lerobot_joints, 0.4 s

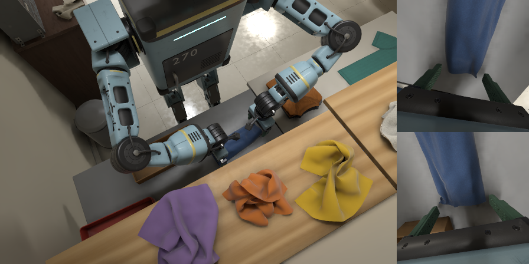R joints 89 21 -118 104 68 -62 -1, 348 -77 34, 0 0 -100, 100 6 0, 110. L joints 87 34 -118 113 62 -64 3, 327 149 35, -1 0 -100, -100 -6 1, 90. Torso joints 499. Base. Camera 610 -234 1045, -35 13 -93, 47 88 -6
{"right_j1.pos": 89.2, "right_j2.pos": 20.5, "right_j3.pos": -118.4, "right_j4.pos": 104.2, "right_j5.pos": 67.7, "right_j6.pos": -62.4, "right_j7.pos": -0.9, "right_grip.pos": 100, "left_j1.pos": 87.4, "left_j2.pos": 34.1, "left_j3.pos": -117.9, "left_j4.pos": 113.4, "left_j5.pos": 62.1, "left_j6.pos": -63.6, "left_j7.pos": 2.7, "left_grip.pos": 82, "t1.pos": 498.8, "forward.pos": 0.0, "left.pos": 0.0, "turn_left.pos": 0.0}

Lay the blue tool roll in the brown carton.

{"right_j1.pos": 87.3, "right_j2.pos": 20.0, "right_j3.pos": -118.7, "right_j4.pos": 102.3, "right_j5.pos": 66.4, "right_j6.pos": -61.7, "right_j7.pos": 0.3, "right_grip.pos": 100, "left_j1.pos": 85.8, "left_j2.pos": 32.4, "left_j3.pos": -118.4, "left_j4.pos": 111.1, "left_j5.pos": 60.7, "left_j6.pos": -62.5, "left_j7.pos": 1.1, "left_grip.pos": 82, "t1.pos": 498.8, "forward.pos": 0.1, "left.pos": 0.0, "turn_left.pos": 0.0}
